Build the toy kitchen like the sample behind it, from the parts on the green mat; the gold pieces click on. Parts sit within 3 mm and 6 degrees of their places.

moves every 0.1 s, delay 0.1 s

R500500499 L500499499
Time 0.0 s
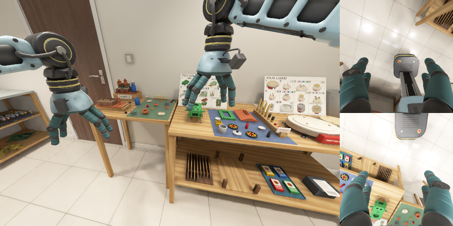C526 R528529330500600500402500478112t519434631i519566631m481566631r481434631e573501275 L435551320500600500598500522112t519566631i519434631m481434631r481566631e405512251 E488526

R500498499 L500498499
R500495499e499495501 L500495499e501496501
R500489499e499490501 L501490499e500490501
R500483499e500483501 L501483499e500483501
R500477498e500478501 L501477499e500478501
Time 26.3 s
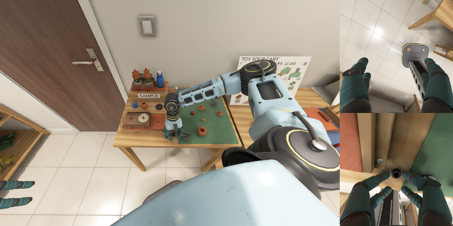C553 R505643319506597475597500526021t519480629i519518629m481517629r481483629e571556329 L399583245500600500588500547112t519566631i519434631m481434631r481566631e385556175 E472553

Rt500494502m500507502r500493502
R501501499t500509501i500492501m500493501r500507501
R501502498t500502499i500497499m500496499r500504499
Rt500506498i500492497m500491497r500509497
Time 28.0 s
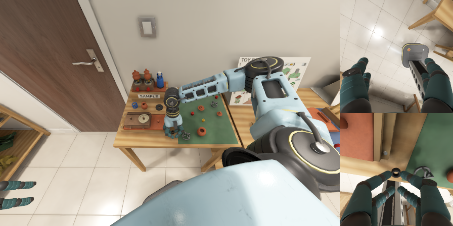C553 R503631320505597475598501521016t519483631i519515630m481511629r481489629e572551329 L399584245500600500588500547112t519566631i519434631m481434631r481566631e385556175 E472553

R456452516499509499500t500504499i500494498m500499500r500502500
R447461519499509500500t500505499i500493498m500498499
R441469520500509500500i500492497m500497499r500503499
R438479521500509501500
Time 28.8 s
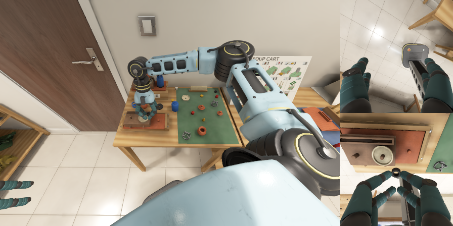C553 R469611332502596473600499503015t519483631i519515630m481509628r481491628e541546332 L399582245500600500588500547112t519566631i519434631m481434631r481566631e385555176 E472553

R490520504
R498514501501501501500
R501506500i500493498m500501501r500499501
Rt500503499i500496498m500503501r500497501
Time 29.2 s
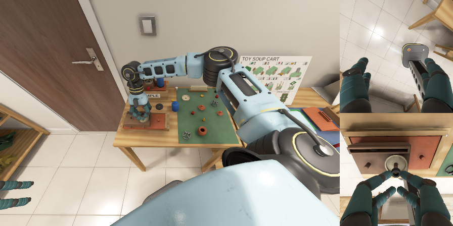C553 R464617334500597474600500500015t519483631i519515631m481508628r481491628e537548331 L399582245500600500588500547112t519566631i519434631m481434631r481566631e385555176 E472553

hold
Ri500495498
R501500500
R501502500501500499500
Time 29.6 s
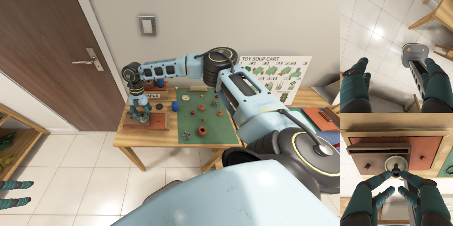C553 R464617334500597474600500500016t519483631i519516630m481511629r481489629e537548331 L399582245500600500588500547112t519566631i519434631m481434631r481566631e385555176 E472553

R501504500501500498500
R501507500
R501509500501500499500
R501512500
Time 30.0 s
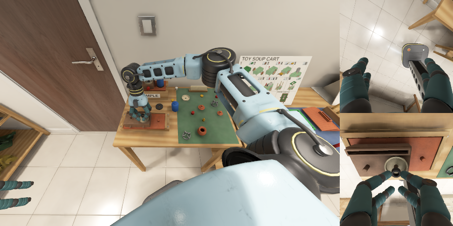C553 R464619334502597475600498500016t519483631i519516630m481511629r481489629e536549331 L399582245500600500588500547112t519566631i519434631m481434631r481566631e385555176 E472553

R501512500
R501509500
hold
hold
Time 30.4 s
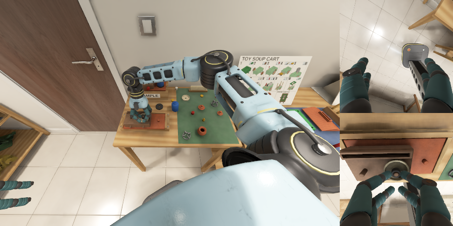C553 R464622334502597476600498500016t519483631i519516630m481511629r481489629e535551331 L399582245500600500588500547112t519566631i519434631m481434631r481566631e385555176 E472553

R502500499
hold
hold
R501499500t500501499i500497499
R501498500t500501500i500501500
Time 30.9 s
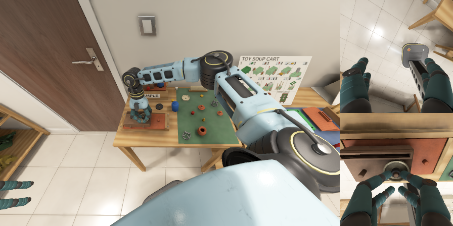C553 R464622334502597476600498500016t519483631i519516631m481511629r481489629e536551331 L399582245500600500588500547112t519566631i519434631m481434631r481566631e385555176 E472553

Rt500498500i500502500m500502500r500498500
R502497500t500498500i500502500m500503500r500497500
R504489501
R508479504501501500500m500503500r500497500
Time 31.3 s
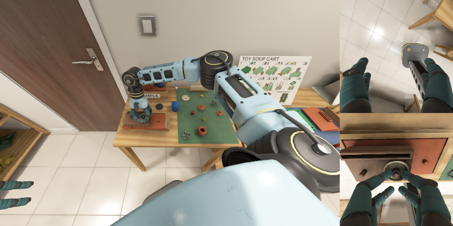C553 R464622334502597476600498500020t519481631i519518631m481513629r481487629e536550331 L399582245500600500588500547112t519566631i519434631m481434631r481566631e385555176 E472553

R521476512501502500500i500501500m500504501r500496501
R535479521502503500500m500504501r500496501
R548486529503503499500i500501500m500504501r500496501
R555491534503503499500m500503501r500497501
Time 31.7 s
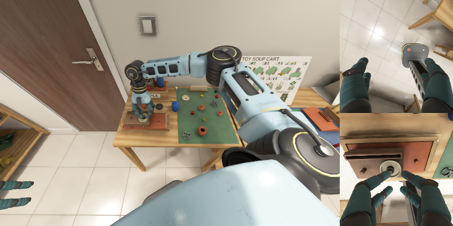C553 R471615339501597478600498497021t519481631i519518631m481517630r481483630e546546332 L399582245500600500588500547112t519566631i519434631m481434631r481566631e385555176 E472553

R557496536504503499500i500501500
R558499536504504499500
R557502536504504499500
R557503535504504499500e538500493
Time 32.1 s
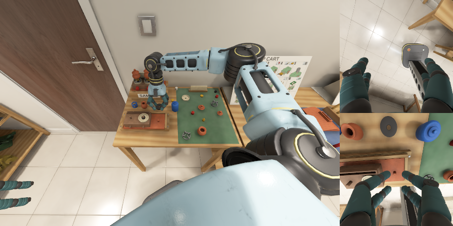C553 R492614353501598482600498492022t519481631i519519631m481519631r481481631e560546331 L399582245500600500588500547112t519566631i519434631m481434631r481566631e385555176 E472553

R557505536505504499500e534498492
R557506535505505499500
R558507536505505499500
R557508535505505499500
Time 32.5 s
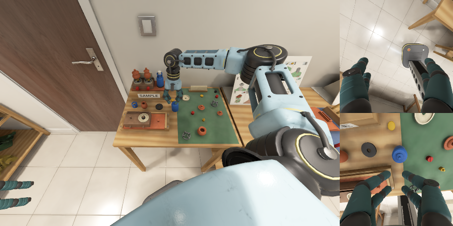C553 R511616365500599487599498487022t519481631i519519631m481519631r481481631e572546328 L399582245500600500588500547112t519566631i519434631m481434631r481566631e385555176 E472553

R557509535505505499500
R556510535505504499500
R556512535505504500500
R556514535505504500500
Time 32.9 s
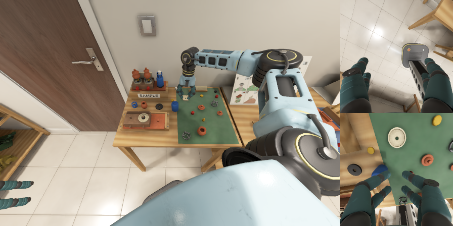C553 R527618376500600492598498482022t519481631i519519631m481519631r481481631e579548326 L399582245500600500588500547112t519566631i519434631m481434631r481566631e385555176 E472553

R555517534504504500500
R554519534504504499500
R550525532504504499500
R545531528505504499500
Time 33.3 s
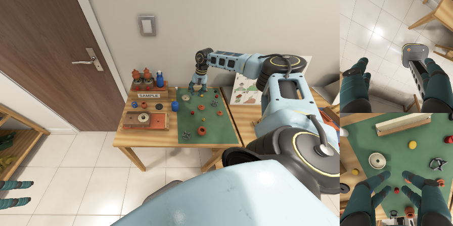C553 R547626390500600496597499477022t519481631i519519631m481519631r481481631e580552325 L399582245500600500588500547112t519566631i519434631m481434631r481566631e385555176 E472553

R533533520
R521531512503502500500
R509521505502501500500
R502511501
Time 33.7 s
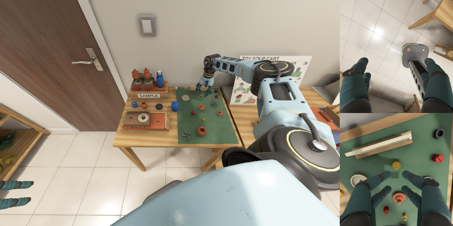C553 R556635395500600499597500474022t519481631i519519631m481519631r481481631e578557326 L399582245500600500588500547112t519566631i519434631m481434631r481566631e385555175 E472553

hold
hold
hold
hold
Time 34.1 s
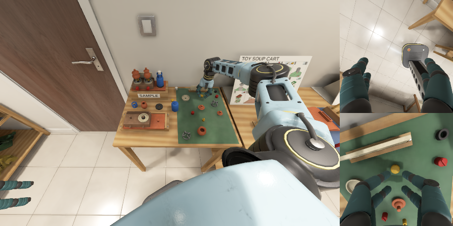C553 R556637395500600500596500474022t519481631i519519631m481519631r481481631e578557326 L399582245500600500588500547112t519566631i519434631m481434631r481566631e385555176 E472553

hold
hold
R499499499
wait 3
R499506499t500495500i500505500m500505500r500495500e494500502 Le501496499
R499512500
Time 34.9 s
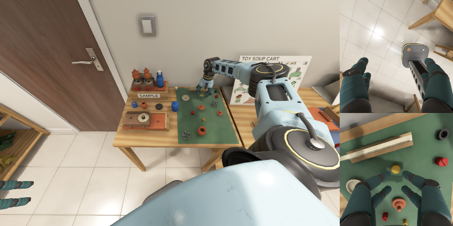C553 R556637396500600500596500474023t519481631i519519631m481519631r481481631e577557326 L399582245500600500588500547112t519566631i519434631m481434631r481566631e385555176 E472553

R499516500
R500515500
R499509499501500500500
R500504499
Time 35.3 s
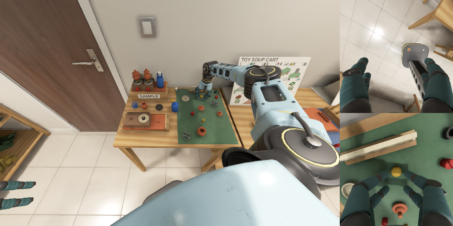C553 R556643396500600500596500474032t519476631i519524631m481524631r481476631e574560327 L399583245500600500588500547112t519566631i519434631m481434631r481566631e385556175 E472553

hold
hold
R501500499t500505500i500495500m500495500r500505500
R501501500t500501500i500498500m500498500r500502500
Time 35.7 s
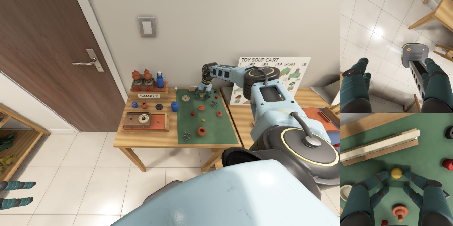C553 R556644396500600501596500474031t519477631i519524631m481523631r481477631e575560327 L399583245500600500588500547112t519566631i519434631m481434631r481566631e385556175 E472553

Rt500503499i500495499m500495499r500505499
R501500499t500504500i500496500m500496500r500504500
hold
Ri500497501m500497501r500503501
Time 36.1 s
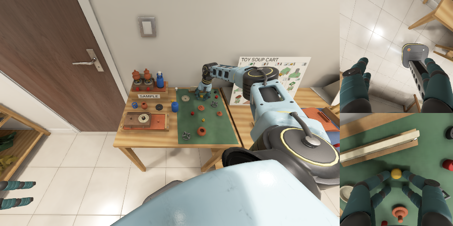C553 R556644396500600501596500474022t519481631i519519631m481519631r481481630e574561327 L399583245500600500588500547112t519566631i519434631m481434631r481566631e385556175 E472553

Rt500504501i500496501m500496501r500504501
Rt500499500i500501500m500496500
Rt500502499i500496499m500497499r500502499
R500499499t500503498i500494497m500497498r500503498
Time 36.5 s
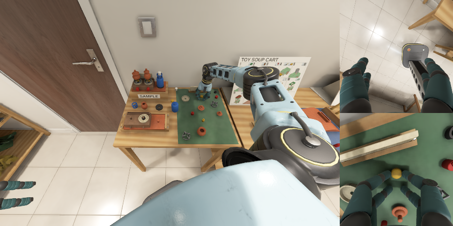C553 R556644396500600501596500474021t519482631i519519631m481516631r481485631e574561327 L399583245500600500588500547112t519566631i519434631m481434631r481566631e385556175 E472553

R498486497t500505499i500493498m500496499
R493472494t500504499m500497499r500503499
R481461486
R468459477
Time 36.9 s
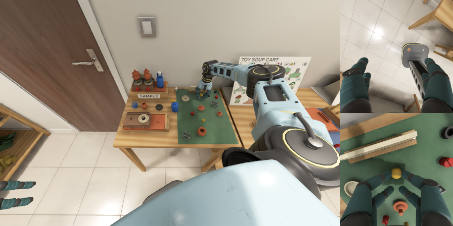C553 R554637394500600501596500474019t519483631i519518631m481512630r481487630e578557325 L399583245500600500588500547112t519566631i519434631m481434631r481566631e385556175 E472553

R456463470
R449469466
R446474464
R445478462
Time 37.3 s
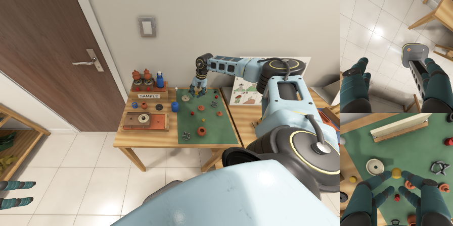C553 R536625383500600501596500474018t519483631i519518631m481512630r481488629e582552324 L399583245500600500588500547112t519566631i519434631m481434631r481566631e385556175 E472553

R444481461e490491505
R443482461e484490508
R443484461
R442485461
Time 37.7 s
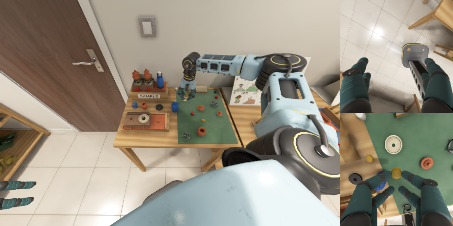C553 R517620370501600501596500474018t519483631i519518631m481512630r481488629e579549326 L399583245500600500588500547112t519566631i519434631m481434631r481566631e385556175 E472553

R443487461
R442488461
R442489461
R443490461e461493510
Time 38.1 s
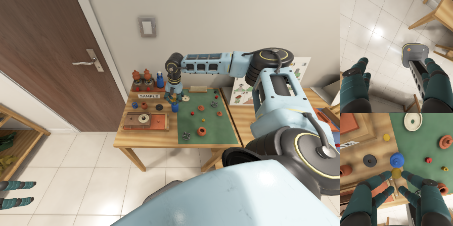C553 R497616357501600501596500474018t519483631i519518631m481512630r481488629e569547329 L399583245500600500588500547112t519566631i519434631m481434631r481566631e385556175 E472553

R443491461
R443493461
R443495460
R444498461
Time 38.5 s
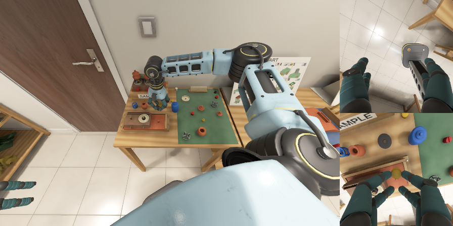C553 R478614344501600501596499474018t519483631i519518631m481512630r481488629e554545332 L399583245500600500588500547112t519566631i519434631m481434631r481566631e385556175 E472553

R447503463
R453508468
R468514477
R483518487
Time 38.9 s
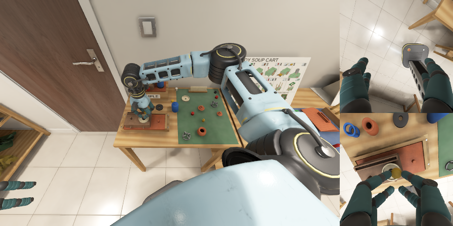C553 R464616335501600501596499474018t519483631i519518631m481512629r481488629e539547331 L399584245500600500588500547112t519566631i519434631m481434631r481566631e386556175 E472553

R495515495
hold
hold
hold
